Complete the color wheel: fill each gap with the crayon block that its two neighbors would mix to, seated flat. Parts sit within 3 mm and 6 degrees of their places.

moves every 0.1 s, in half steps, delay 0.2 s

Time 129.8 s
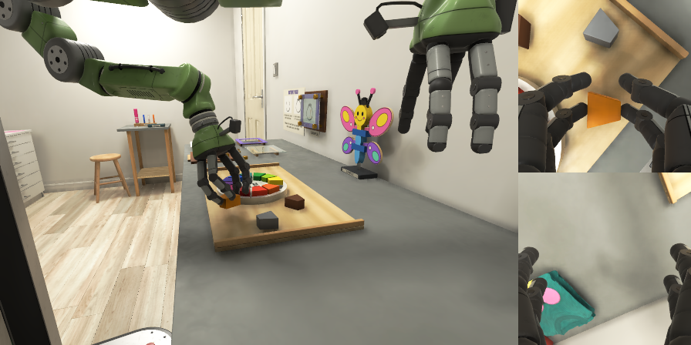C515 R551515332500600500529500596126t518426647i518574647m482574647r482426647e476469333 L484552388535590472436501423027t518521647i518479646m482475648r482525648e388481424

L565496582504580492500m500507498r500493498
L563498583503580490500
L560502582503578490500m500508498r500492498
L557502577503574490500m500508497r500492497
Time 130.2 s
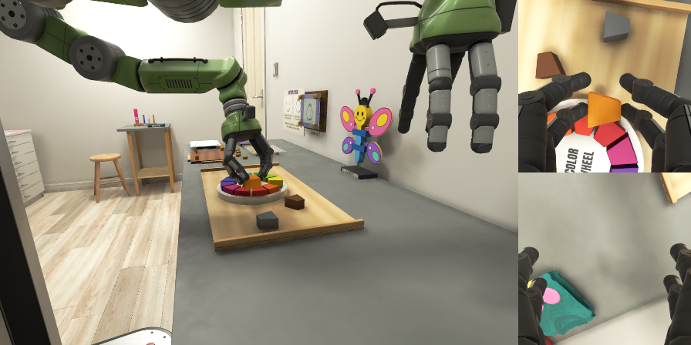C515 R551515332500600500529500596126t518426647i518574647m482574647r482426647e476469333 L495547402520589460406507467028t518522647i518478647m482476648r482525648e406480425

L544504560501558492500r500491497
L530506540501540494500m500509497
L513504521502520496500r500491497
Lm500510497r500490497
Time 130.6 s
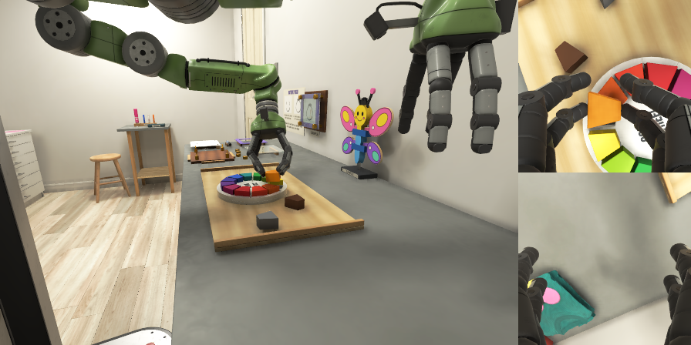C515 R551515332500600500529500596126t518426647i518574647m482574647r482426647e476469333 L506548417503589454402512518028t518522647i518478647m482476647r482524647e430476432

hold
hold
Lm500511497r500489497
hold
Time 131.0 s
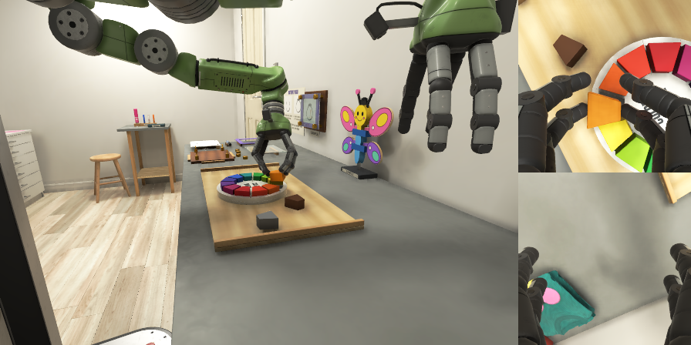C515 R551515332500600500529500596126t518426647i518574647m482574647r482426647e476469333 L508549419500589454405514527028t518522647i518478647m482476647r482524647e434475433

hold
L500498500m500512496r500488496
L498498501
Lm500513496r500487496
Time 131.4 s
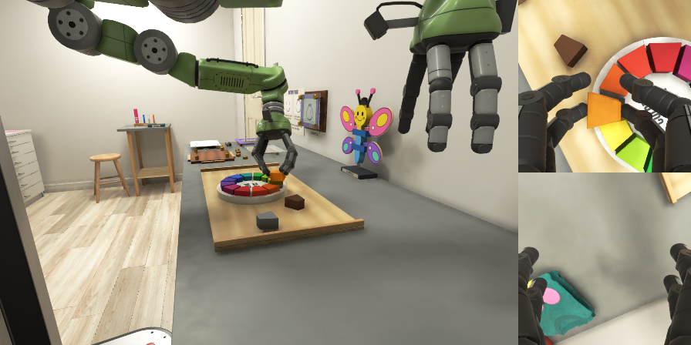C515 R551515332500600500529500596126t518426647i518574647m482574647r482426647e476469333 L508549419500589455405514526028t518522647i518478647m482476647r482524647e434475433

hold
hold
L497516500m500514496r500486496
L497532500499502498500
L494532502
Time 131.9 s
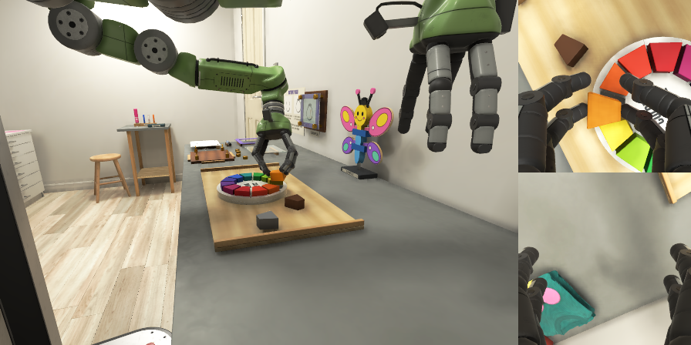C515 R551515332500600500529500596126t518426647i518574647m482574647r482426647e476469333 L508549419500589455405514526028t518522647i518478647m482476647r482524647e434475433

L492518503m500515496r500485496
L487508502
L482502503
L488498504501500502500m500516495r500484496
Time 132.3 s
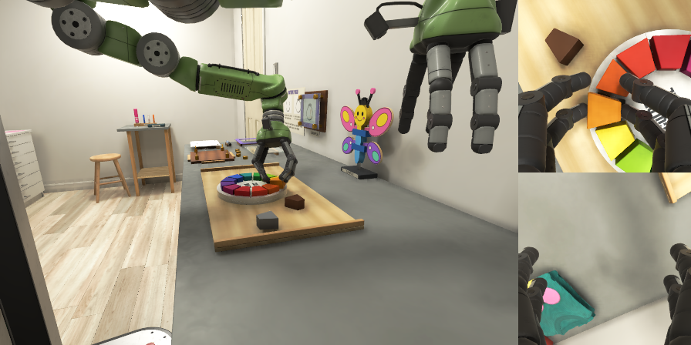C515 R551515332500600500529500596126t518426647i518574647m482574647r482426647e476469333 L508555419500589454405514527028t518522647i518478647m482476647r482524647e435477434

L494500502501500504500
L504506499503500515500m500517495r500484495
L508510497506500525500
L506506498505500521500m500518495
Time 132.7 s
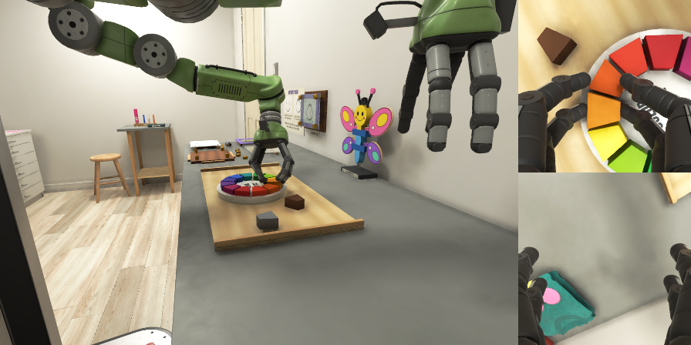C515 R551515332500600500529500596126t518426647i518574647m482574647r482426647e476469333 L506555420499589455405513527028t518522647i518478647m482476647r482523647e434477433

Lm500518494r500484495
Lm500519494
Lr500483494
L496498501
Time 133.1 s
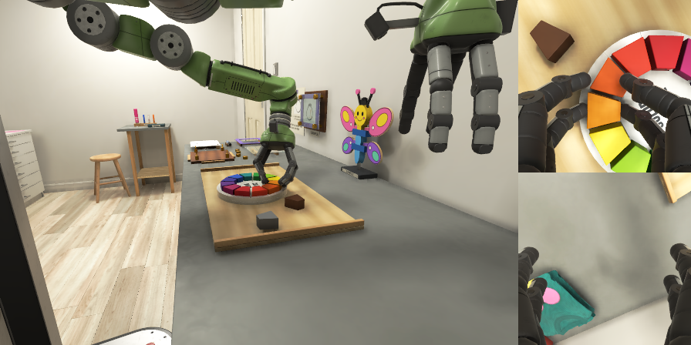C515 R551515332500600500529500596126t518426647i518574647m482574647r482426647e476469333 L508557420488590457404500527028t518522647i518478647m482476647r482524647e444473434

Lm500519494
L497498500m500520494r500482494
Lm500520493
L494498499
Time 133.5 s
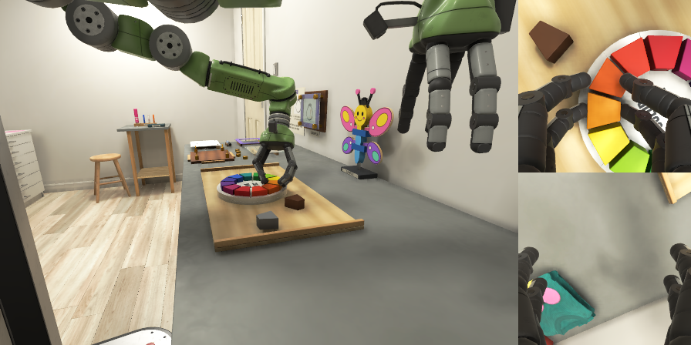C515 R551515332500600500529500596126t518426647i518574647m482574647r482426647e476469333 L507557420488590457404500527028t518522647i518478647m482476647r482523647e443473434

hold
L496498501m500521493r500481494
hold
Lt500506500i500494500m500515494r500487495
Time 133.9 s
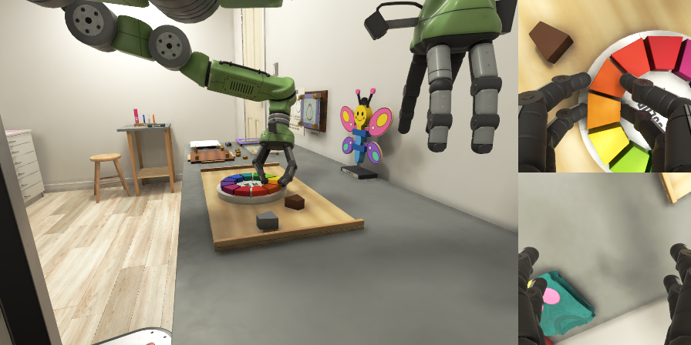C515 R551515332500600500529500596126t518426647i518574647m482574647r482426647e476469333 L507557420488590457404500527028t518522647i518478647m482476647r482523647e443473434

L497498500t500511500i500488500m500509495r500494496
Lt500516500i500484500m500501497r500502497
Li500487500m500498497r500504497
L498498501m500496499r500506499
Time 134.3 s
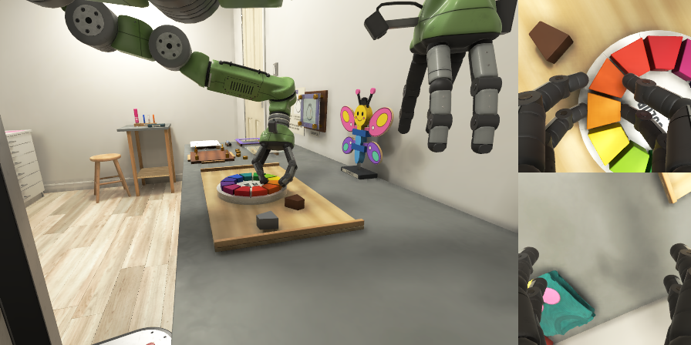C515 R551515332500600500529500596126t518426647i518574647m482574647r482426647e476469333 L507557419488590457404500527037t518527647i518474647m482476646r482524646e443473434

Lm500493500r500508500
Lm500490502r500510502
Lm500490502r500509502
Lm500492502
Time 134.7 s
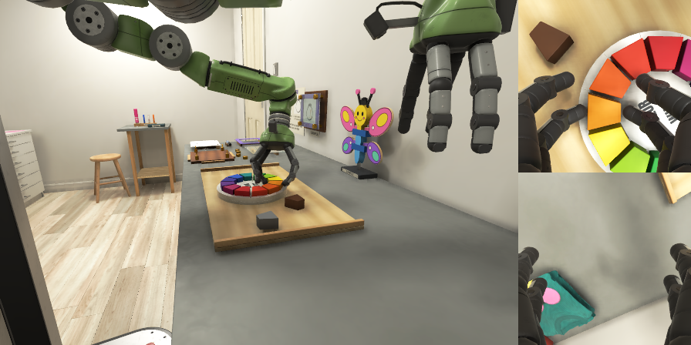C515 R551515332500600500529500596126t518426647i518574647m482574647r482426647e476469333 L507557419488590457404500527061t518539647i518462647m482472644r482530644e443473434

hold
hold
L497478500
L496456501m500499500e489496498
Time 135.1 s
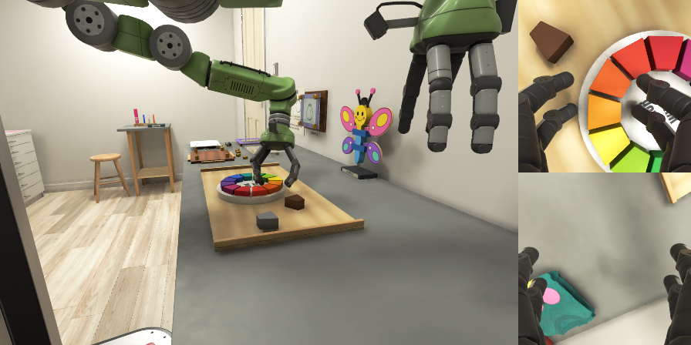C515 R551515332500600500529500596126t518426647i518574647m482574647r482426647e476469333 L507557419488590457404500527062t518539647i518461647m482462646r482538646e443473434

L490426510
L480408520
L466398538e463480510
L452404553
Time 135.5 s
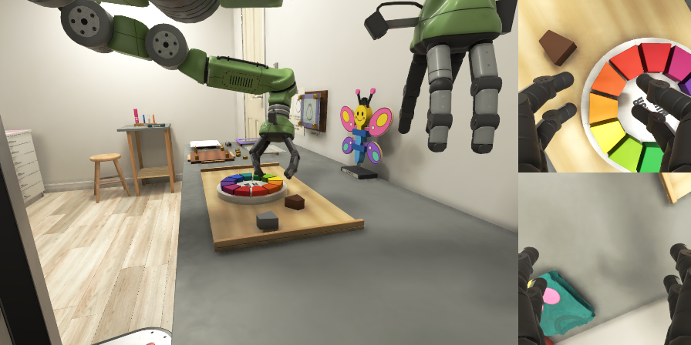C515 R551515332500600500529500596126t518426647i518574647m482574647r482426647e476469333 L507549420488590457404501527062t518539647i518461647m482461647r482538646e440472433

L445410560
L448418558
L459436545
L472456530
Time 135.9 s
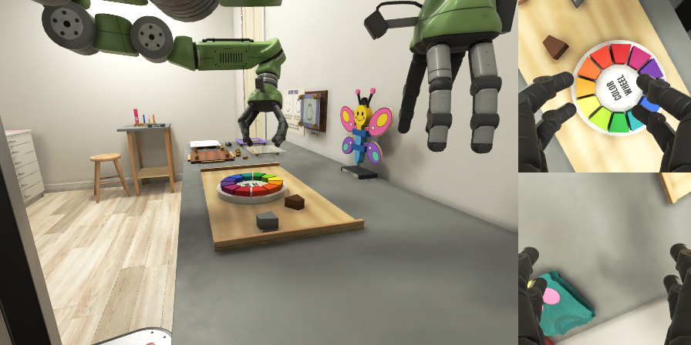C515 R551515332500600500529500596126t518426647i518574647m482574647r482426647e476469333 L499529429489590458404501527062t518539647i518461647m482461647r482538646e431467436

L485476516
hold
hold
hold
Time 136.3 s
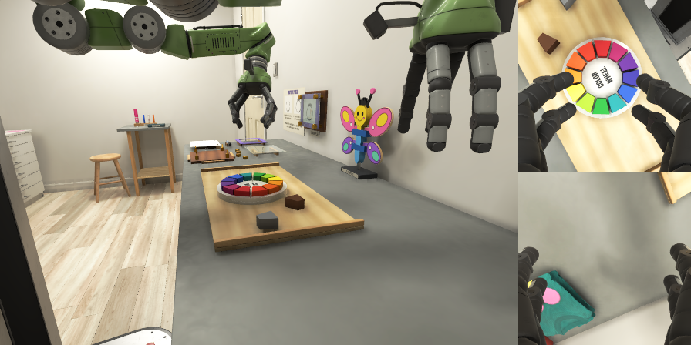C515 R551515332500600500529500596126t518426647i518574647m482574647r482426647e476469333 L493519436489590457404501527062t518539647i518461647m482461647r482538646e427461438

hold
hold
hold
hold
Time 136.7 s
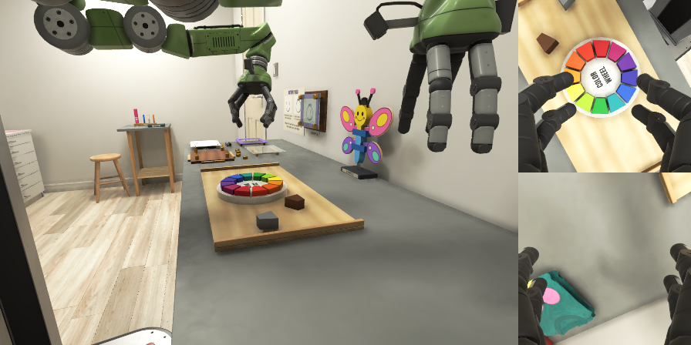C515 R551515332500600500529500596126t518426647i518574647m482574647r482426647e476469333 L493519437488590457404500527062t518539647i518461647m482461647r482538646e427461438

hold
hold
hold
hold
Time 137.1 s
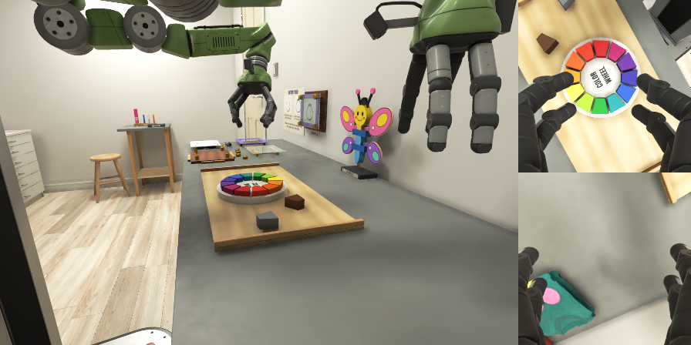C515 R551515332500600500529500596126t518426647i518574647m482574647r482426647e476469333 L493519437488590457404500527062t518539647i518461647m482461647r482538646e427461438

hold
hold
hold
hold
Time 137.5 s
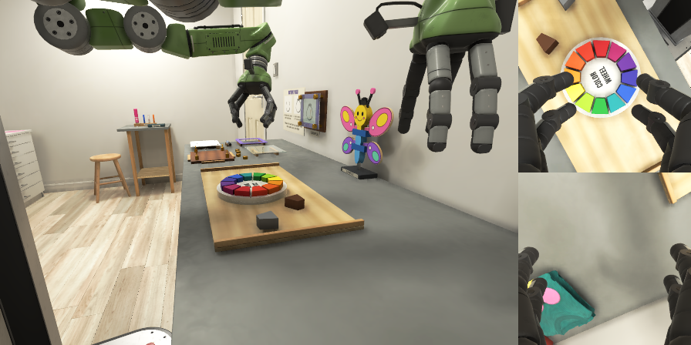C515 R551515332500600500529500596126t518426647i518574647m482574647r482426647e476469333 L493519437488590457404500527062t518539647i518461647m482461647r482538646e427461438

done
